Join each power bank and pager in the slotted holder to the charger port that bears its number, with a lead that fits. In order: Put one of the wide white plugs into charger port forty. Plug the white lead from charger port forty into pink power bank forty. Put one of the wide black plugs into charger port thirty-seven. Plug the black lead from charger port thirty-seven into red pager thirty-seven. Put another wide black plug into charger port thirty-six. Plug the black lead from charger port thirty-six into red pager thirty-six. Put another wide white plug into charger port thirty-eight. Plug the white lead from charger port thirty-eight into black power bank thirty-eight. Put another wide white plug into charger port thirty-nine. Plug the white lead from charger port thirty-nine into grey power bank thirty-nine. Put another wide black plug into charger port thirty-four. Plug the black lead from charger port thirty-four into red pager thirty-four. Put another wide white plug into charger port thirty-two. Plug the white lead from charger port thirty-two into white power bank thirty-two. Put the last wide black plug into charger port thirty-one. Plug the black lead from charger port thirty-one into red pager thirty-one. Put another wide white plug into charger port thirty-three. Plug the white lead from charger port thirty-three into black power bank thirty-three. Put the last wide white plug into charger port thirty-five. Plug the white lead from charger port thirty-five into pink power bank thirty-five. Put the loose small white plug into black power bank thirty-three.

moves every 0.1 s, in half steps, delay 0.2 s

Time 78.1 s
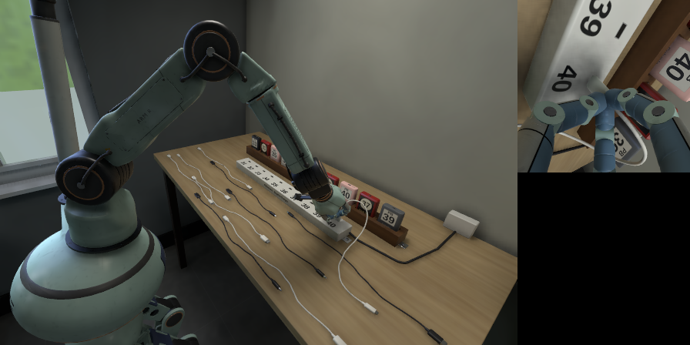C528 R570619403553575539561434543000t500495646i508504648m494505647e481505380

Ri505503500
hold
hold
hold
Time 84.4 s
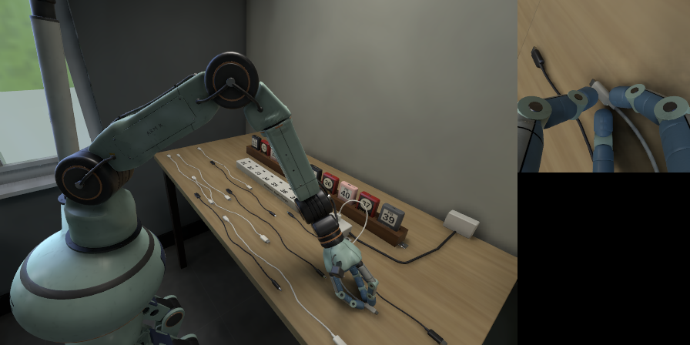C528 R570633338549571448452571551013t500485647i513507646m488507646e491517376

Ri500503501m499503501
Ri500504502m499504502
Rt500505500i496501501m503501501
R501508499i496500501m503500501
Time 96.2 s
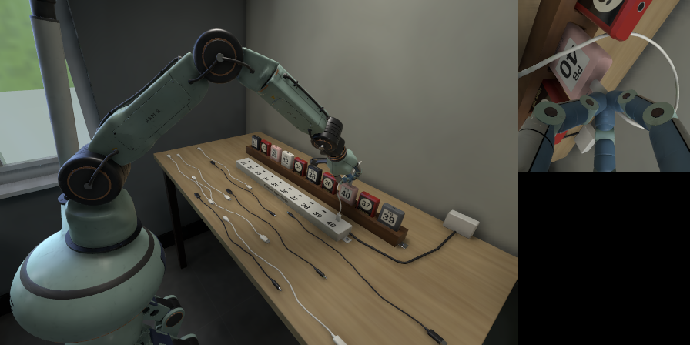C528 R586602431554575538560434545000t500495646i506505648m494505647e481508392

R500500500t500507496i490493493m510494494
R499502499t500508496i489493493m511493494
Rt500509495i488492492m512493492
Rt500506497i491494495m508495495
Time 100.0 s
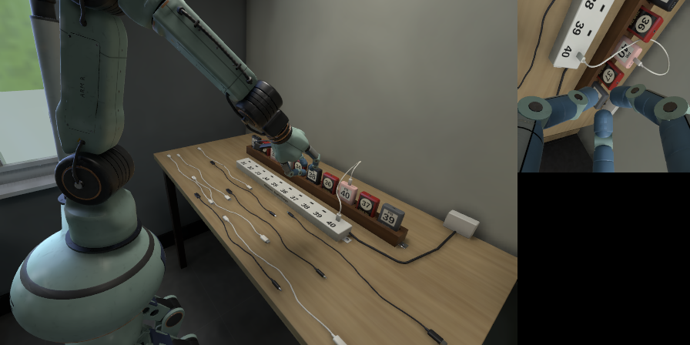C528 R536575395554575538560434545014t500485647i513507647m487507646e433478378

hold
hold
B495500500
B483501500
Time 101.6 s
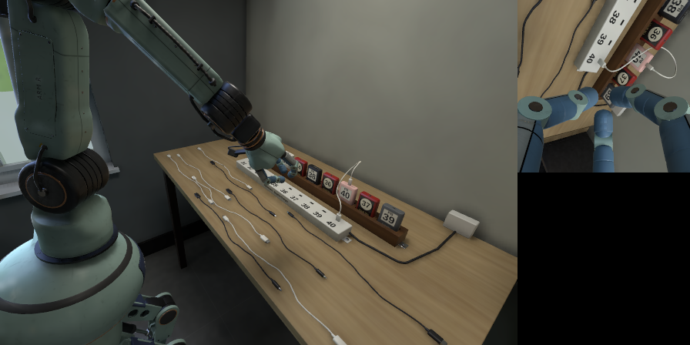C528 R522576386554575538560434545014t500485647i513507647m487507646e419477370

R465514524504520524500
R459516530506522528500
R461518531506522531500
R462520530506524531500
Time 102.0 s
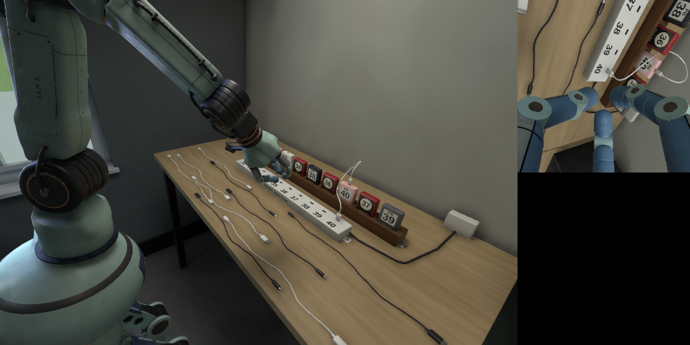C528 R516578390547581534574443536014t500485647i513507647m487507646e416477370

R459520530506524531500
R459518530506524531500
R459518530506524531500
R461518529506524531500
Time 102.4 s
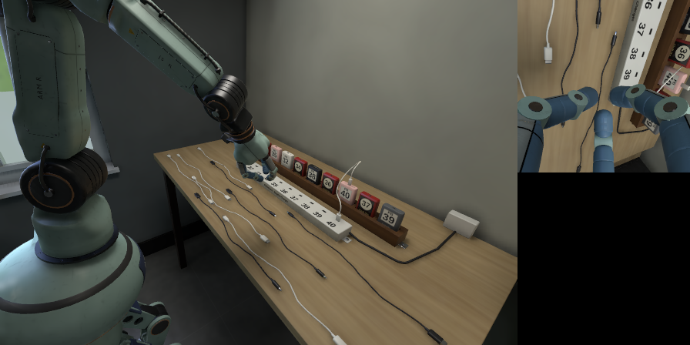C528 R507583396533589531589460520014t500485647i513507647m487507646e416477371

R461520529506524531500
R461518529504524530500
R459518530506524531500
R459518530506522531500
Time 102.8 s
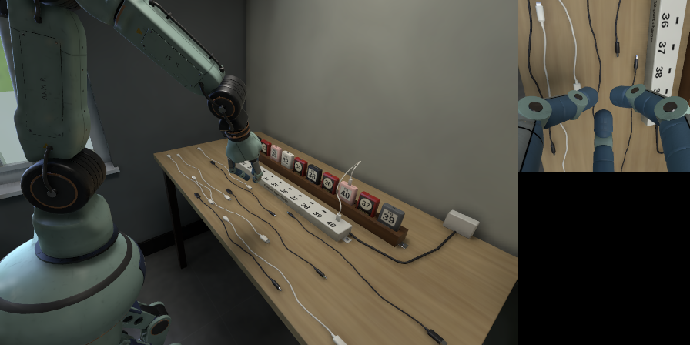C528 R498587402518594529598480501014t500485647i513507647m487507646e418477372

R461520529506522531500
R462520530506524531500
R463520529504524530500
R461520529506522531500
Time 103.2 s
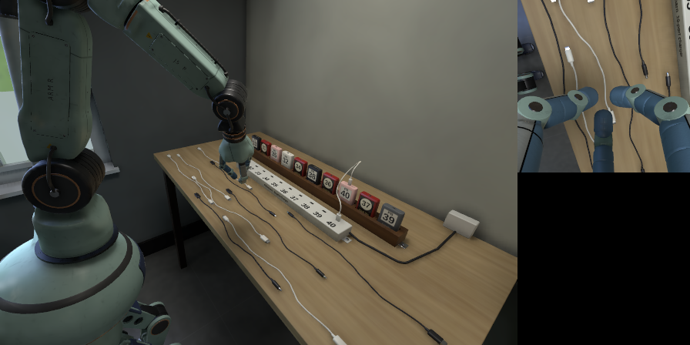C528 R489591409502595532599503484014t500485647i513507647m487507646e421478373

R461518529507522530500
R461520529507524530500
R459520527504524530500
R459520527504522530500
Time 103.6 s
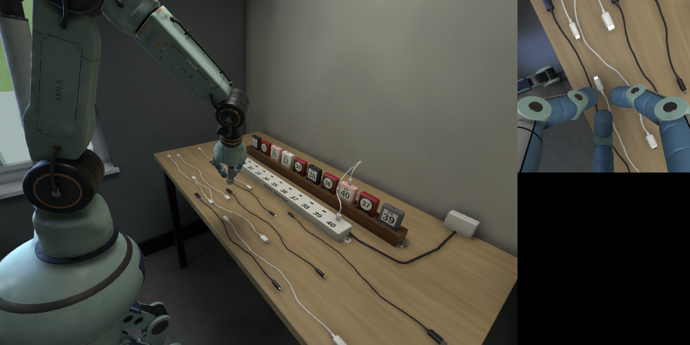C528 R482595415489593536592523469014t500485647i513507647m487507646e425479374

R461520529507522530500
R461522529507524530500
R459524527506524531500
R456528530504522530500
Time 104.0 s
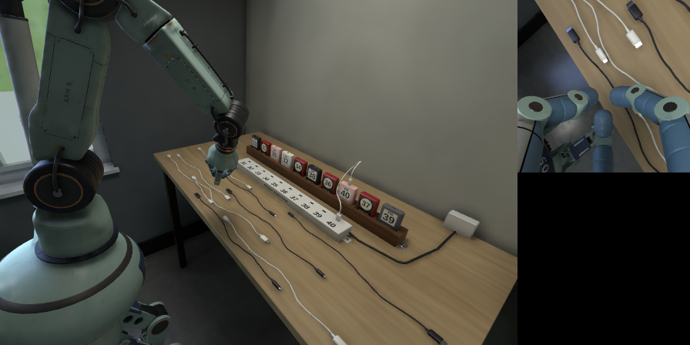C528 R472599421475587543578544456014t500485647i513507647m487507646e430481377

R455536531506522528500
R451552533506522528500
R448564536506522528500
R448578536504518524500
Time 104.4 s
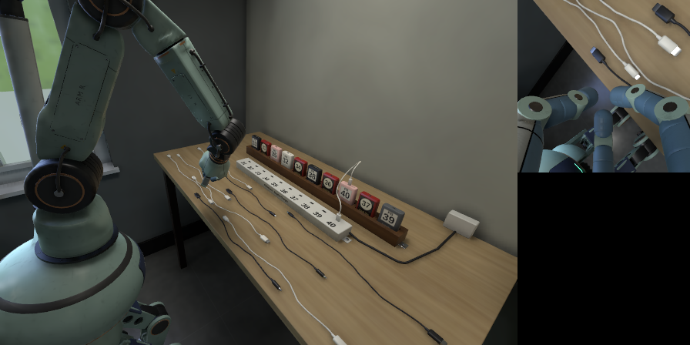C528 R461608429464577552555563445014t500485647i513507647m487507646e440486381

R454582533503514517500
R470554519
R490518504501504501500
hold
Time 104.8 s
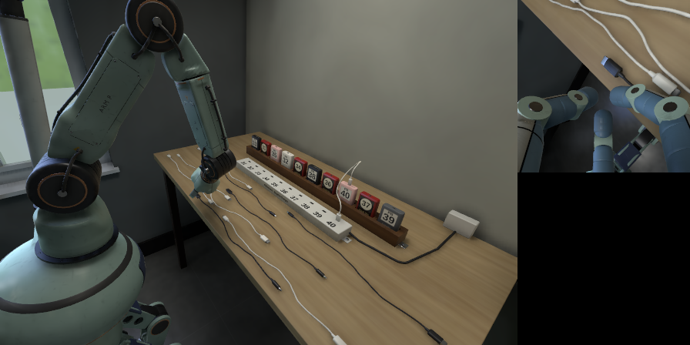C528 R452622436460571558540570441014t500485647i513507647m487507646e452495390

R500498500500500500500
hold
hold
R502526524500496500500
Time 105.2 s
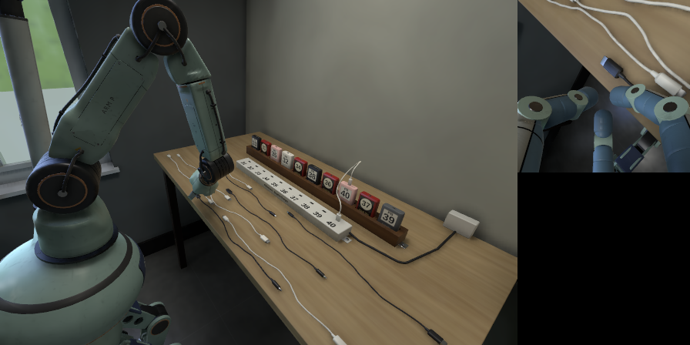C528 R451623436460571558540571441014t500485647i513507647m487507646e452495390

R503550545500492500500
R502548538
R499528516
R497516500501500499500
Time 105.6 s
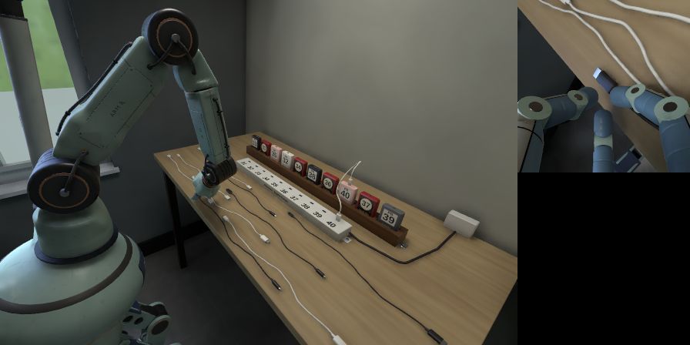C528 R452629442458571557542571443014t500485647i513507647m487507646e456500395

R497512500
R500508503
R500506503
R497502503
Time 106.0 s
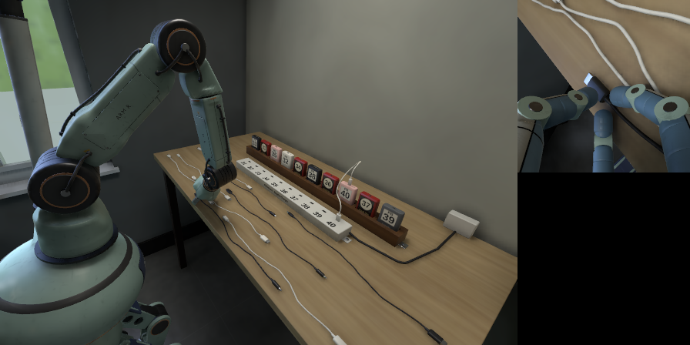C528 R451633443458571557542571443014t500485647i513507646m487507646e459504398

hold
R496502504
Ri500501501
R497504503
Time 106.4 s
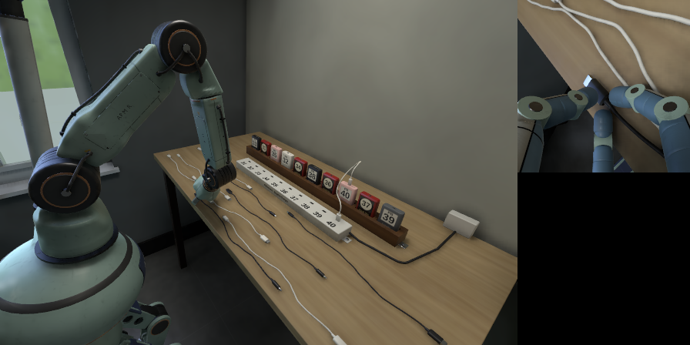C528 R451633443458571557542571443014t500485647i513507646m487507646e459504398

R499506501m500501501
hold
R499506501i501504501
Rm500503501
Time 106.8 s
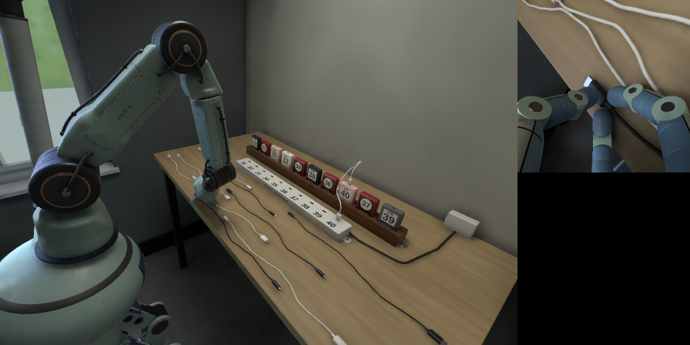C528 R451634444458571557542571443012t500485647i512505646m487505646e459505399

Rm499504502
Rt500505500i496502501m504501501
R499508501i496501501m504500501
R499510501t500505500i496500501m504500501
R497510500t500505500i496500501m504500501
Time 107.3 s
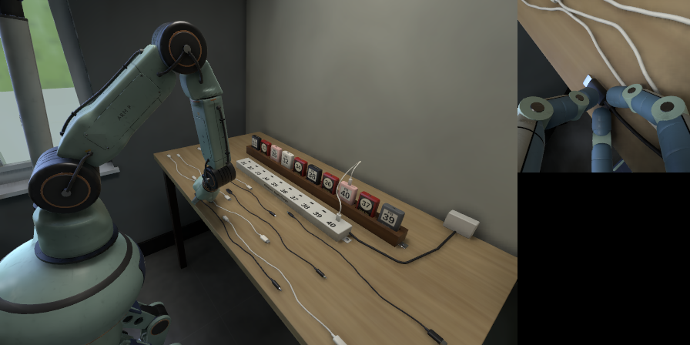C528 R451634444458571557542571443006t500489647i510503646m490503646e459505399

Rt500505500i496501501m505501501
Rt500505498i495501499m505501499
R497508503t500509496i490499496m509499496
Rt500510495m509498495
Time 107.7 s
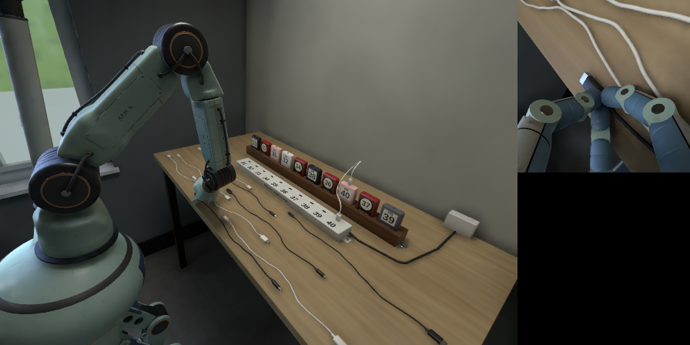C528 R451634443458571557542571443002t500490648i509501647m492501647e459505399

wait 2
R497506503
R497500503
R497494503
R499486501
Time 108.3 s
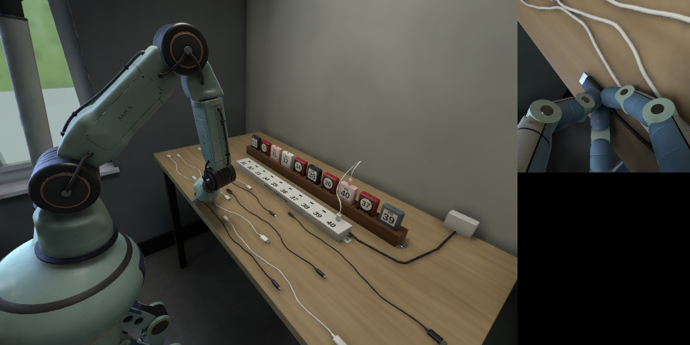C528 R451634443458571557542571443001t500491648i509501647m492501646e459505399

R500476500
R500466500
R500458500
R500452500
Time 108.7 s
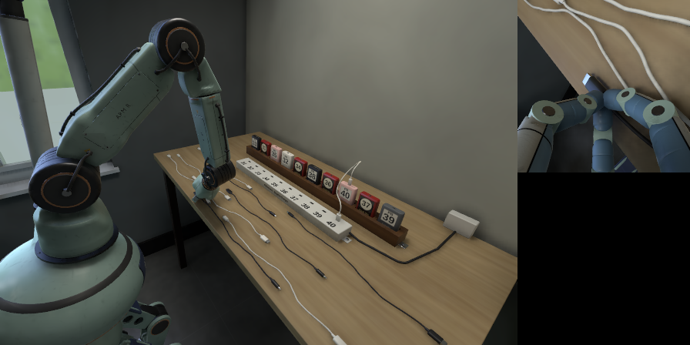C528 R450630444458571557542571443000t500493647i507503647m493503646e456501397

R500452500
R499470499
hold
hold
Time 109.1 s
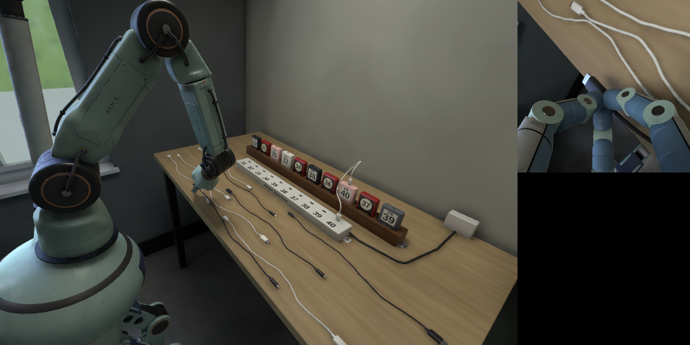C528 R450622444459571557542570443000t500493647i507503647m493503646e450495394

hold
hold
R508490491496490490500
R514482483493480479500
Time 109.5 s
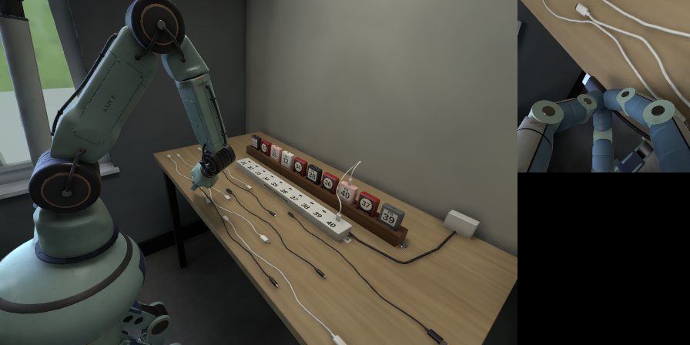C528 R450620444458571557542571443000t500493647i507503647m493503646e449495393

R514480480491476472500
R514480480491476472500
R515480482490476473500
R515480482488476472500
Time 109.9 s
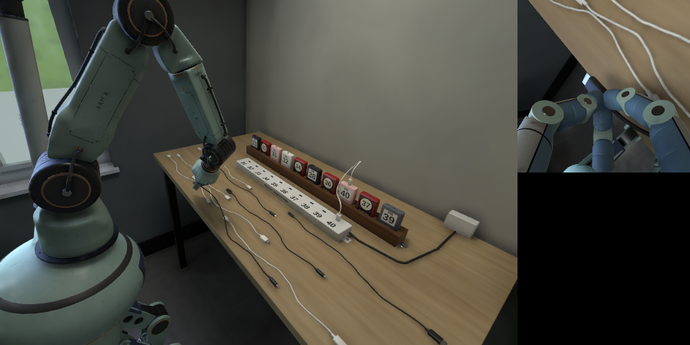C528 R453617440463580548560560447000t500493647i507503647m493503646e441489389

R515480482491478472500
R514480480491478472500
R517480480490478470500
R518480481490478470500
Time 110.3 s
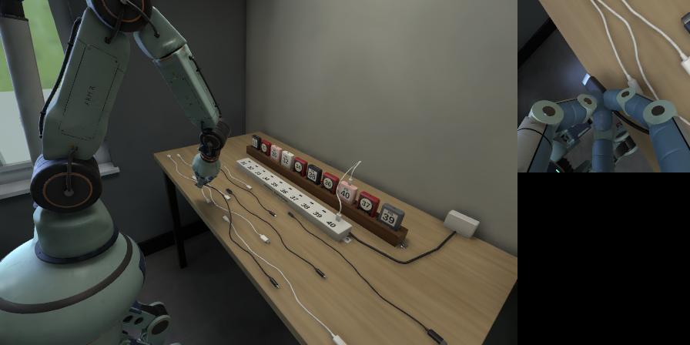C528 R456613436472588537577544454000t500493647i507503647m493503646e435485386

R520482483491478472500
R523484486494478472500
R528484488493480470500
R532484490493480470500
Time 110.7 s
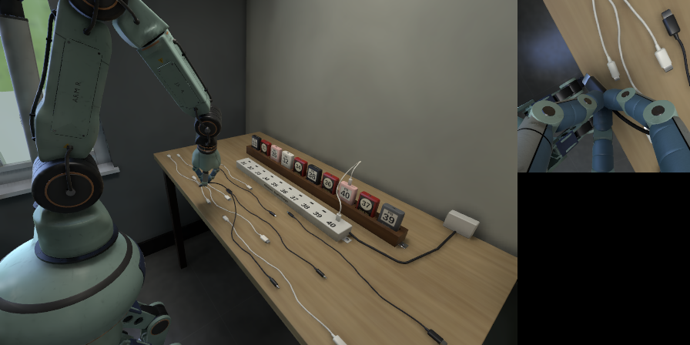C528 R461609431487595527591522466000t500493647i507503647m493503646e426481382

R537484491494480469500
R541486493494480469500
R548488497494480469500
R557490502496480470500
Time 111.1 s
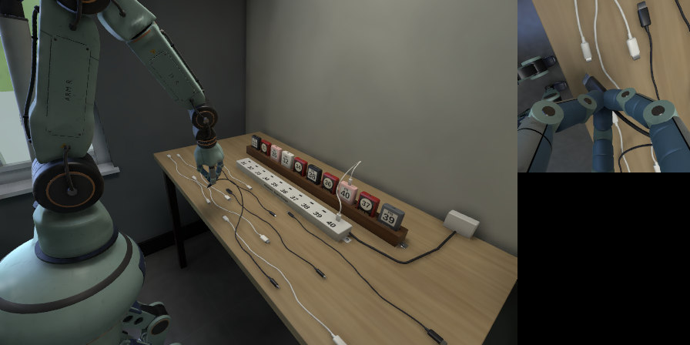C528 R469605429507597522598497483000t500493647i507503647m493503646e421479378

R565490505496478470500
R571490505494478469500
R575490507497478469500
R576490508498478470500
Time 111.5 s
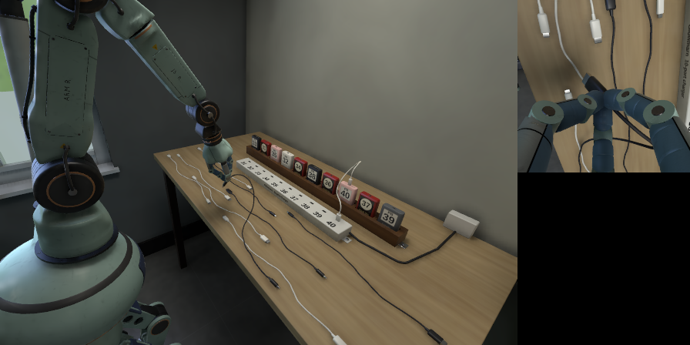C528 R483603429525595521597475499000t500493647i507503647m493503646e422479379

R582490508498478470500
R585490508498478470500
R585490508500478472500
R579490505500478475500
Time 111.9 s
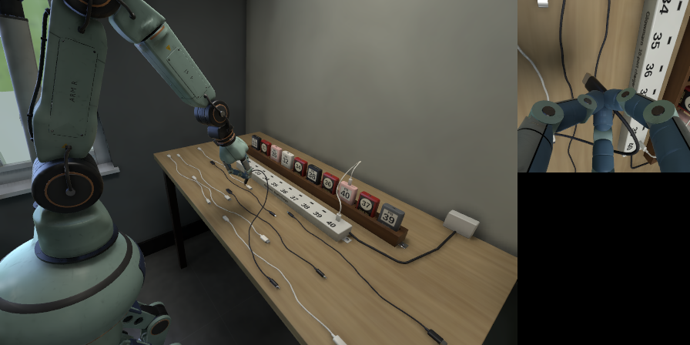C528 R500601431541588525588454515000t500493647i507503647m493503646e428481382

R555492501500486483500
R533494498500492492500
R542498503500490492500
R564502507501484487500
